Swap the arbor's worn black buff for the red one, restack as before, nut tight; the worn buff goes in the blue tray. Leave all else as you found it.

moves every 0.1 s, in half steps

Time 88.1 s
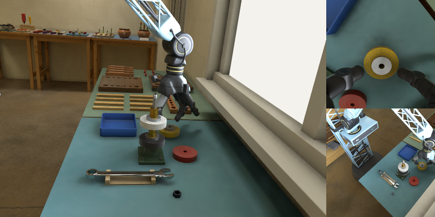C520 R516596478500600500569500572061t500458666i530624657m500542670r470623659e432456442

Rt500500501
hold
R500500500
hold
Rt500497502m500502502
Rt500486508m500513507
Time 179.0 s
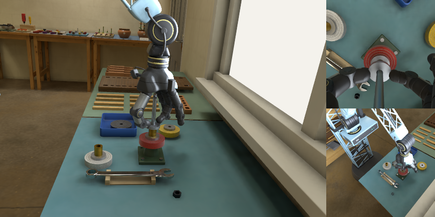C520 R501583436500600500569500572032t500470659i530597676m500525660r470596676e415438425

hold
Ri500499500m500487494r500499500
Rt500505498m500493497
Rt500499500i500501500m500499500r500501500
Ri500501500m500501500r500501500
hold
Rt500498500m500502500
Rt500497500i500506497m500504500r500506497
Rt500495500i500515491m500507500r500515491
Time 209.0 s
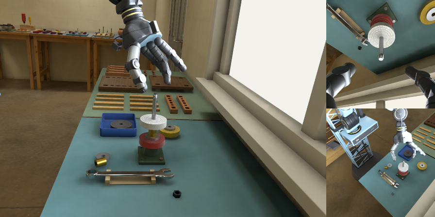C520 R500549437539588475555500583098t500439676i530624657m500559678r470624657e382421428

hold
hold
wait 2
Rt500495501m500505501
Rt500486503m500515502
Rt500477502m500524501
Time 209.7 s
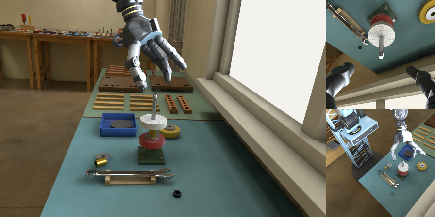C520 R500548437539588474555500583108t500434677i530624657m500565679r470624657e382421428

Rt500473499m500525499
Rt500482498m500517498
hold
Rt500496498
Rt500497499
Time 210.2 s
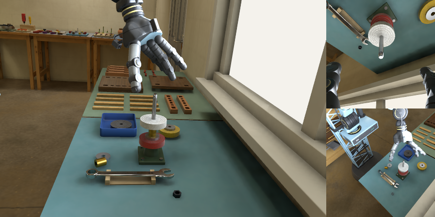C520 R500548437539588474555500583152t500410677i530624657m500590678r470624657e382421428

R499504499500496500500t500499499m500498500
R485522495503478506500t500504500m500494500
R471540491505460512500t500508500m500491500
R464548487506452513500t500510500m500490500
R465548488506452513500t500510500m500490500
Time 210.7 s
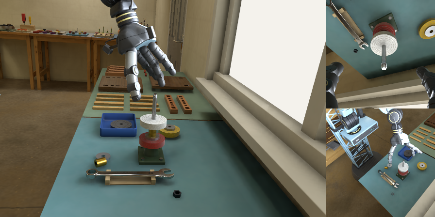C520 R495554436538591485535501594143t500415676i530624657m500581678r470624657e381420424

R468548491505454512500t500509500m500490500
R468546491504454513500t500507500m500489500
R467548490502452514500t500506499m500489499
R467550490502450514500t500506499m500489500
R467552490501448516500t500507499m500489500
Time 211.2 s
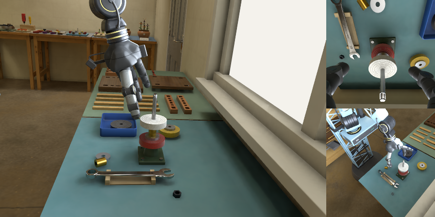C520 R488565434532595500499501600118t500426676i530624657m500566678r470624657e384421414

R461560489498440518500t500508499m500489500
R455568489496432520500t500508500m500488500
R448578487493424519500t500509500m500488500
R447582489490420519500t500509500m500488495
R444584491485416519500t500509500m500489492
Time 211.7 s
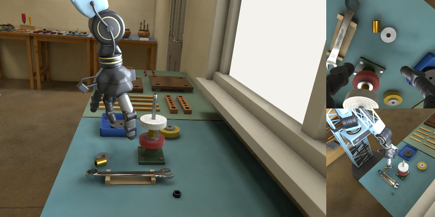C520 R475584431511599509438500579087t500437676i530624657m500548677r470624657e397428399

R444586491482418516500t500510500m500495496
R454580493485434511500t500510500m500498496
R469574495490458507500t500510499
R487550498494480503500t500510495
Rt500503498m500498499
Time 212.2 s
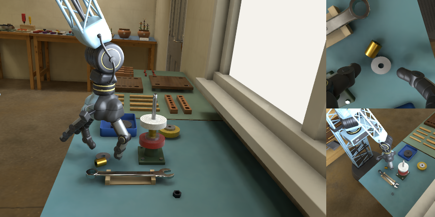C520 R465604430500600501408500540067t500451675i530624657m500541670r470624657e411437397

R499502499t500503501i500497502m500494499r500497502
R499498499t500502498i500501500m500501500r500501500
Rm500501500
Rt500505499i500499501m500497499r500499501
Rt500500498i500501500m500501499r500501500
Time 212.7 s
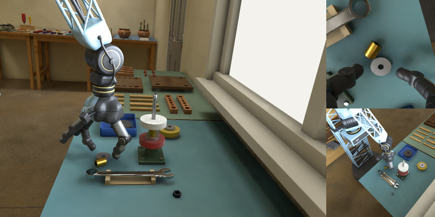C520 R465604430500600501408500540061t500455672i530624657m500539670r470624657e412437397

R500506500t500503494m500497494
R500512500499500501500t500503492m500498493
R499518501t500504491m500497493
R499518501t500503493
R499518501t500502495
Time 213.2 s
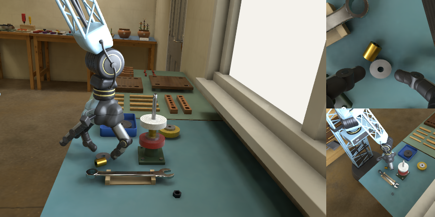C520 R465607430500600500408500540051t500461663i530625657m500535661r470625657e414439398

R500518500t500502496
R500514500t500500502m500498499r500499501
Rt500497505m500500499r500499500
Rt500500499m500501500
Rt500500499m500501500
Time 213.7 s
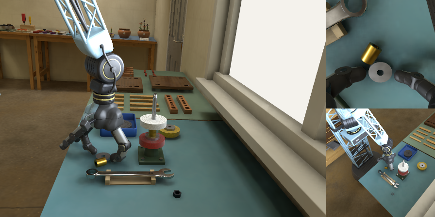C520 R465609430500600500408500540050t500462662i530625657m500534660r470623658e416440398

Rt500501497r500501499
Rt500503498m500497500
Rt500506498m500494499r500501500
Rt500509499m500491500
Rt500510500m500489500
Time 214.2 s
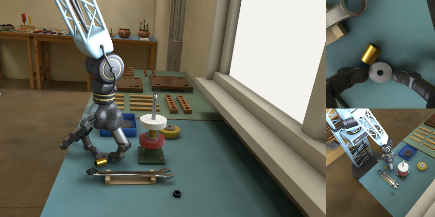C520 R465609430500600500408500540037t500468658i530625657m500529660r470625656e416441398

Rt500507500m500495500
Rt500501500m500499500
Rt500502498i500498501m500495497r500499501
Rt500505497i500495505m500489495r500495504
Ri500493506r500492507
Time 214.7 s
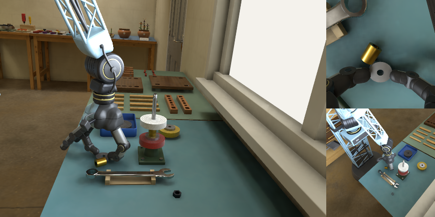C520 R465609430500600500408500540033t500470658i530623659m500526660r470624658e416440398

Rt500506497i500492506
Ri500492506m500489496r500492506
Rt500507497i500492506r500494505
Ri500492505m500488495r500495504
Rt500508496i500492505m500487495r500493505
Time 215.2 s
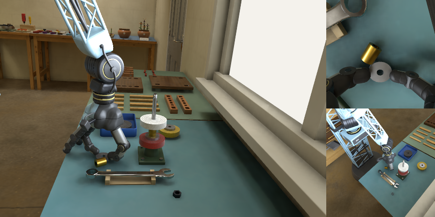C520 R465609430500600500408500540033t500470658i530612667m500526660r470614666e416440398

R501498499t500509496i500492505m500486495r500495503
R501496499i500492505m500486494
R501492499i500492505r500496503
R500482500i500492505r500493504
R500466500i500492504
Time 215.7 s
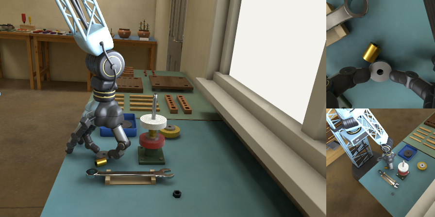C520 R465607430499600500408499540032t500470659i530602673m500526660r470606672e415440398

R501446501r500499500
R504424502500504500500
R511402501500510500500i500496501
R518388502500516500500
R528384504500522500500
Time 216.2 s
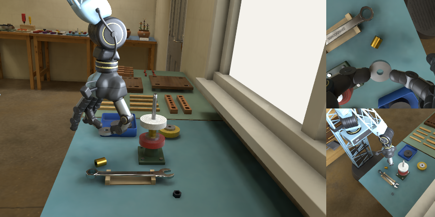C520 R467584430500600500412500547032t500470659i530594676m500526660r470601675e400430397

R539388508501532501500
R552394510501542501500
R564404512500552500500
R571418514500558500500
R574432514499560501500
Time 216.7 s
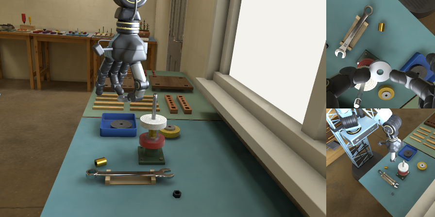C520 R482560433500600500438500578032t500470659i530594676m500526660r470601675e391425403

R576446513499560501500
R576454513500560500500
R570460512500558500500
R563470511500552500500
R546498510499538499500
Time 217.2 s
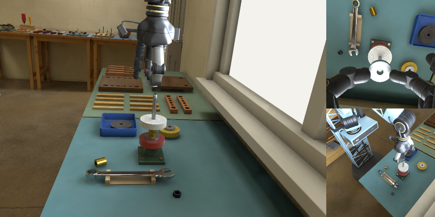C520 R498550436499600500479499598032t500470659i530594676m500526660r470601675e400429406

R527518506499522499500
R510520502
R503506500501502499500
hold
hold
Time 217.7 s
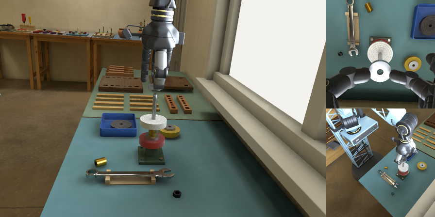C520 R501552436500600500489500599032t500470659i530594676m500526660r470601675e403430407

R500510500
R500518500
R500522500
R500518500
R500514500
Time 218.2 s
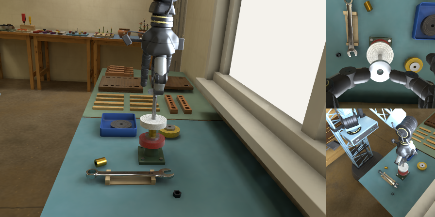C520 R501557436500600500489499599032t500470659i530594676m500526660r470601675e405431407

R500510500
hold
hold
hold
R499504499
R497508500
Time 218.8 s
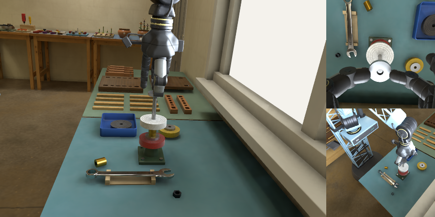C520 R501558436500600501489499599032t500470659i530594676m500526660r470601675e405432407

R499510501
R499508501
R500506500
R500502497
hold
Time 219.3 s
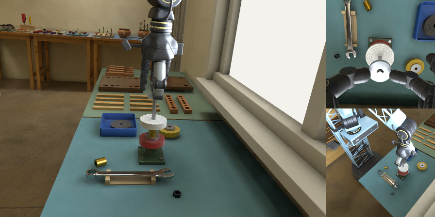C520 R501560436500600500489499599032t500470659i530594676m500526660r470601675e406432407

R500502500
hold
hold
R500502500
hold
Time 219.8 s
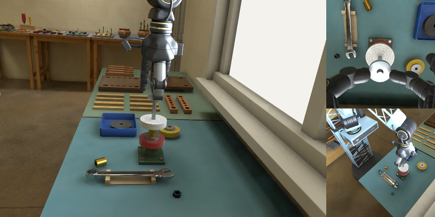C520 R501560436500600500489499599032t500470659i530594676m500526660r470601675e406432407

hold
Rt500510495m500486495
hold
R500504500
R500514500
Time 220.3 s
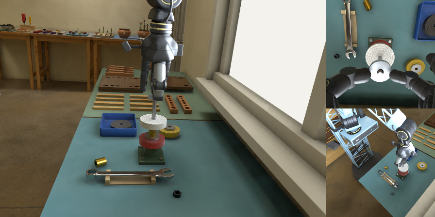C520 R501561436500600500489499599032t500471658i530594676m500526661r470601675e407433407

R500530500501500501500
R500546500
R500556500500500503500
R499556501
R499548501
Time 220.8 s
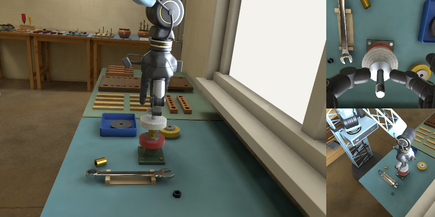C520 R501573436498600501489499599032t500471658i530594676m500526661r470601675e413437406

R500536500501500499500
R500520500
R500508500
hold
hold
Rt500505498m500492497r500504498
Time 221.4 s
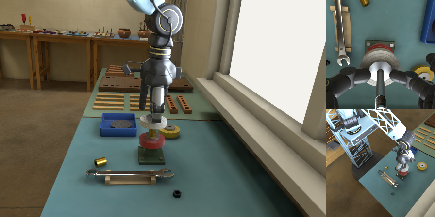C520 R501576436499600501489498599032t500471658i530594676m500526661r470601674e415438406

R497500500499500499500t500500501m500499500r500501500
Rt500499500m500501500
R499494499499500499500t500499500
R500472497499500499500t500498499m500502500
R501444499t500497500i500507497m500504500r500507496
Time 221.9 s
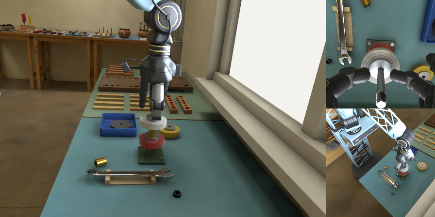C520 R501573436500600500489500599035t500469658i530594676m500527661r470600675e413437406

R500412500t500494499i500515492m500506499r500513492
R500396500t500492503i500522488m500508500r500518488
R500400500t500490509i500520488m500510506r500512492
R500420500i500516489m500509508r500513490
R503454500t500496505i500509493r500509492
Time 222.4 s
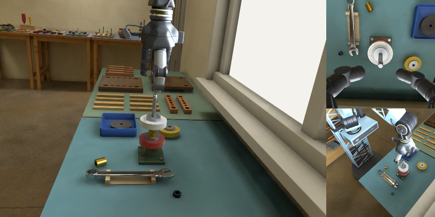C520 R501551436500600500489500599058t500458666i530621661m500540667r470619662e402430407

Rt500498502r500507494
Ri500503497r500504496
hold
Rt500501498
Rt500499500m500502502r500501499
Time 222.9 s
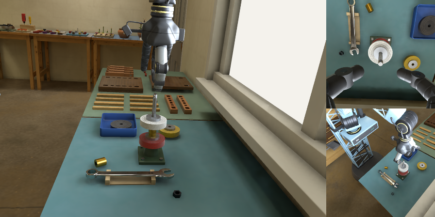C520 R501550436500600500489500599060t500457667i530625657m500541669r470624657e402430407

Rt500487507m500513507
Rt500468512m500525510
Rt500460509m500537508
Rt500465504m500533504
Rm500521500
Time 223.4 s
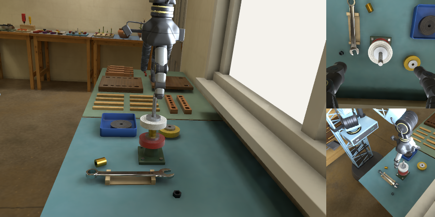C520 R501550436500600500489500599143t500416678i530625657m500582680r470624657e402430407

Rt500490499m500512498
Rt500494498
Rt500495498m500504499
R488512495500496497500t500500499m500497500
R470534487501490489500t500505499m500492500
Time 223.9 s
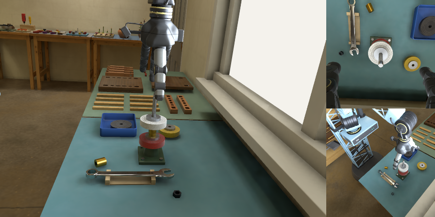C520 R500552436501600500487500599152t500409677i530625657m500588678r470624657e401429407

R450556477504482480500t500509499m500489500
R435572472506476476500t500510499m500489499
R430582466507474475500t500510499m500490499
R425584465509472474500t500508500m500490500
R431578468509474474500t500507500m500489500
